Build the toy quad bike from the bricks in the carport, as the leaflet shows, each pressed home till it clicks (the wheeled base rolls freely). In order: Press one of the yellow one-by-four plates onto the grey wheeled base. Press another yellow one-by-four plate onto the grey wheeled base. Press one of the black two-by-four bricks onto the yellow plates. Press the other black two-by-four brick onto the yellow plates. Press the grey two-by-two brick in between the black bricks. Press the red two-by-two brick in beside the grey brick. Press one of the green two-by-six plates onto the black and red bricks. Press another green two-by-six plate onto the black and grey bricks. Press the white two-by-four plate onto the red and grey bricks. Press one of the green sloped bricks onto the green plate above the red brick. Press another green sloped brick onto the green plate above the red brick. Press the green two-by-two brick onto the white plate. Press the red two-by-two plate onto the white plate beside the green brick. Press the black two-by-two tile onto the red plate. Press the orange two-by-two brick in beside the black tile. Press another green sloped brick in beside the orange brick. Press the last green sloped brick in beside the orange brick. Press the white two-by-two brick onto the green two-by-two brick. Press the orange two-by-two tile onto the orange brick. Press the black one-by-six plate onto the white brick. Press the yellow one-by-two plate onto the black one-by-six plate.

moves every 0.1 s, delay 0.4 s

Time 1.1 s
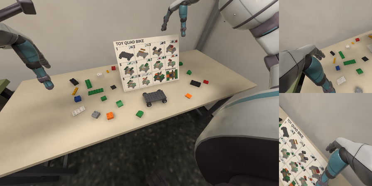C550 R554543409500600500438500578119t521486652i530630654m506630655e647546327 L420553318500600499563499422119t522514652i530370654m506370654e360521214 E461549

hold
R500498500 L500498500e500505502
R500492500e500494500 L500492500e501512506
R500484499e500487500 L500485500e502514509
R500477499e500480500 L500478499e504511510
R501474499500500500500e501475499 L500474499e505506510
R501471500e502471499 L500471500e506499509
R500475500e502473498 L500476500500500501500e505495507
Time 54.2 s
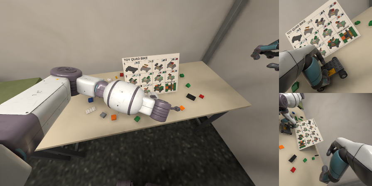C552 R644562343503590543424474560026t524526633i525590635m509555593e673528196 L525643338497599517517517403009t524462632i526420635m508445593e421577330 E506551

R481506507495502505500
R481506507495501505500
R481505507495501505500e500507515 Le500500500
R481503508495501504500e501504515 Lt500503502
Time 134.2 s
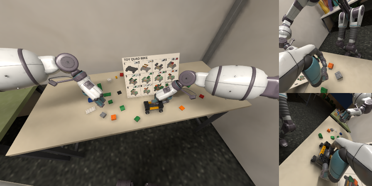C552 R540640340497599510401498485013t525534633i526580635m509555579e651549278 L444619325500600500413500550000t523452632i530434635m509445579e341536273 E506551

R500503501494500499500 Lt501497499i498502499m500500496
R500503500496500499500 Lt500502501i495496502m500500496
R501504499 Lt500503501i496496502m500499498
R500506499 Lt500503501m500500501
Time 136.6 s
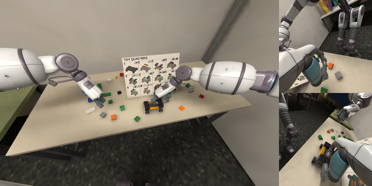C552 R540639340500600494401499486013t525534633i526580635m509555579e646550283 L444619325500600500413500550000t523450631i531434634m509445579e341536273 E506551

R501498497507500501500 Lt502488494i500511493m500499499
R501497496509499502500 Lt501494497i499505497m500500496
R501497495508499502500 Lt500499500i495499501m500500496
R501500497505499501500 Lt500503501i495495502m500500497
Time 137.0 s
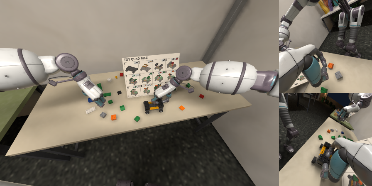C552 R540639340500600495401499485013t525534633i526580635m509555579e646549283 L444620325500600500413500550000t523450631i530435634m509445583e341536273 E506551

R500502499 Lt500503501m500499500
Lm500500503
R499501500 Lt501498499i501503499m500501505
R498500500 Lt501492496i501508496
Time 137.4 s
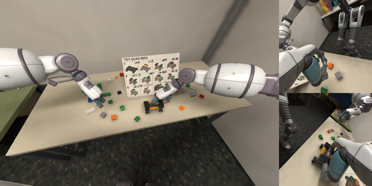C552 R541638339498600506401499485013t525534633i526580635m509555579e650548279 L444619325500600500413500550000t523450631i531435634m509445579e341536273 E506551

Lt502488494i502511494m500500501
R499502500 Lt502492496i501508495m500500497
R499504500 Lt501497499i498502499
R499503501 Lt500502501i495496502m500500496
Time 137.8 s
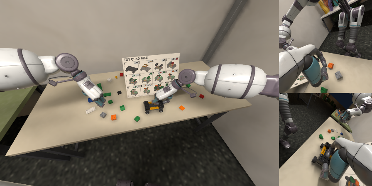C552 R541639339498600506401499484013t525534633i526580635m509555579e650549278 L444620325500600500413500550000t523451631i530434634m509445582e341536273 E506551

R500501502 Lt500504501i496496502m500499498
R500500502 Lt500503501m500499501
R500500502 Lm500500504
R500500500 Lt501495498i500505497m500501505
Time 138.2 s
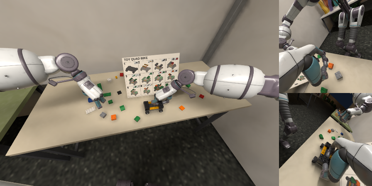C552 R540640339498600506401499484013t525534633i526580635m509555579e650549279 L444620325500600500413500550000t523449631i533436634m509446580e341536273 E506551

R500500498 Lt502489495i501510494m500500502
R500500499 Lt502488494i500511493m500499499
R500500502499500500500 Lt501494497i500505497m500500496
R500501503496500499500 Lt500499499i496500500m500500496
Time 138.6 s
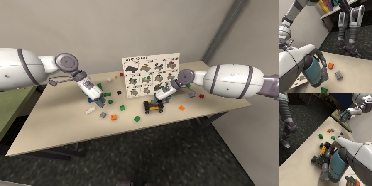C552 R540640340498600506401499484013t525534633i526580635m509555579e650549279 L444620325500600500413500550000t523452632i530433635m509445582e341536273 E506551

R499502503493500499500 Lt500503501i495496502m500500497
R499502502492500498500 Lt500503501m500499500
R500502502492500498500e491499511 Lm500500503
R500502501492501499500 Lt501498499i501502499m500501505
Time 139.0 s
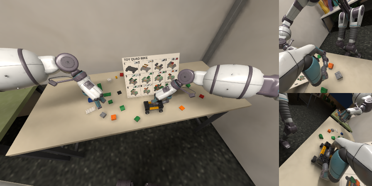C552 R540640340498600505401499484013t525534633i526580635m509555579e650550279 L444619325500600500413500550000t523449631i533437633m509445580e341536273 E506551

R500503501493501499500 Lt502492497i502507496
R500503499496500499500 Lt502488494i502511493m499500500
R500504498 Lt502492496i501508496m500500496
R501506499 Lt501497498i497502499
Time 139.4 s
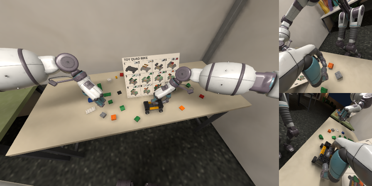C552 R540641340500600494401499484013t525534633i526580635m509555579e646550283 L444620325500600500413500550000t523452632i529434635m509445581e341536273 E506551

R501507499 Lt500502501i495496502m500500497
R501507499 Lt500503501i496496502m500499498
Lt500503501m500499502
R501505499 Li499499500m500500504
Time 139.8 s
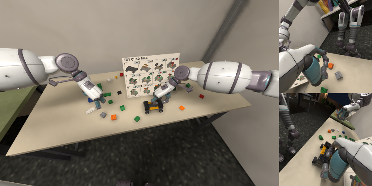C552 R540641340501599490401499485013t525534633i526580635m509555579e645551285 L444620325500600500413500550000t523448631i535438633m509445581e341536273 E506551

R501504499 Lt501495498i500505497m500501505
Lt502489495i501510494m500500502
Lt502488494i500511493m500500499
Lt501494497i499505497m500500496
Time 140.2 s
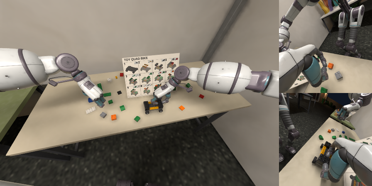C552 R540641340501599490401499485013t525534633i526580635m509555579e645551286 L444620325500600500413500550000t523452632i530434635m509445580e341536273 E506551

Lt500499500i496500501m500500496
R500503499 Lt500503501i495496502m500500497
R500501499 Lt500503501m500499500
R500498500 Lm500500503
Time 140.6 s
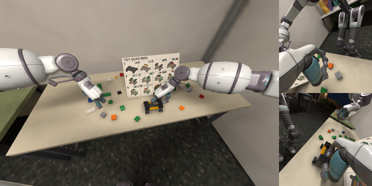C552 R540641340501599490401499485013t525534633i526580635m509555579e645551285 L444620325500600500413500550000t523449631i534438632m509445582e341536273 E506551

R500497500 Lt501498499i501502499m500500505
R500496500 Lt502492496i502507496
Lt502488494i501511493m500500501
Lt502492496i501508495m500500496
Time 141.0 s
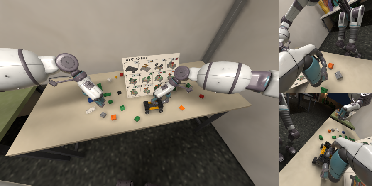C552 R540641340501599489401499485013t525534633i526580635m509555579e645551285 L444620325500600500413500550000t522452632i529434635m509445579e341536273 E506551

Lt501497499i499503499m500500496
Lt500502501i496498502m500500497
Lt500503501i496496502m500499498
R500501500 Lt500503501m500500501
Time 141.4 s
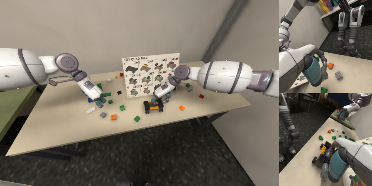C552 R540640340501599489401499485013t525534633i526580635m509555579e645550285 L444620325500600500413500550000t523449631i532437633m509445583e341536273 E506551

R500503500 Lm500500504
R500503500e499499501 Lt501495498i501505497m500501505
R500503500e499499501 Lt502489495i501510494m500500502
Re500500500 Lt502488494i500511493m500500499
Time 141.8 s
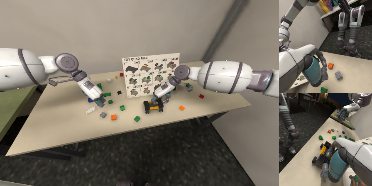C552 R540640340501599489401499485013t525534633i526580635m509555579e645550285 L444620325500600500413500550000t523451632i530434635m509444579e341536273 E506551

Lt502494497i500505497m500500496
Lt501499500i498500500
Lt500503501i496496502m500500497
Rt500509497i502489496m500501500 Lt500503501m500499500
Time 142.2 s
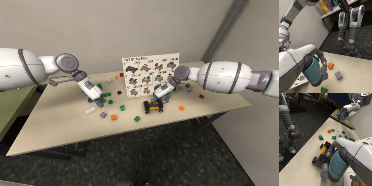C552 R540641340501599490401499485013t525534633i526580635m509555579e645550286 L444620325500600500413500550000t523449631i531436633m509445583e341536273 E506551

R500501500t500503499i501497499m500501500 Li499499501m500500503
R500500500t500499500i500501500m500499500 Lt501498499i501502499m500500505
Rm500499500 Lt501492497i501508496
Rt500499500 Lt502488494i501511493m500499500
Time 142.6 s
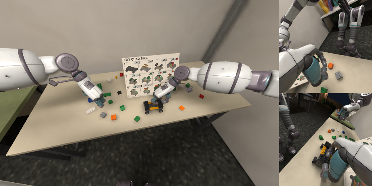C552 R540641340501599490401499485013t525534633i526580635m509555579e645551285 L444620325500600500413500550000t523451632i530434635m509445579e341536273 E506551

R500498500t500499500i500500499 Lt501492496i501508495m500500496
R500495500t500496501i499503500 Lt501497498i499503498
R500492500t500493500i499507500m500500505 Lt500502500i496497501m500500497
R500492500t500495500i499506500m500500507 Lt500504501i497496502m500499498
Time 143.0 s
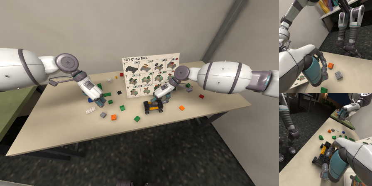C552 R540641340501599489401499485015t525533633i526582636m509555579e645551285 L444620325500600500413500550000t523449631i530436634m509445584e341536273 E506551

R500492500t500499499m500500507 Lm500500501
R500493500m500500508 Lm500501504
Rm500500507 Lt501495498i500505497m500501505
Lt502489495i501511494m500500502
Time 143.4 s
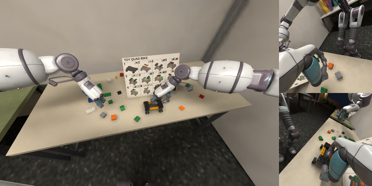C552 R540639340501599489401499485023t525528634i525587636m509554582e645550285 L444620325500600500413500550000t523450631i531435634m509445579e341536273 E506551

Lt502488494i500512493m500500499
Lt501492496i499507496m500500496
Rt499502500i500498500m500500501 Lt501497499i497501500
R499500500502500501500t500505500i501495500 Lt501502501i498498501m500500497
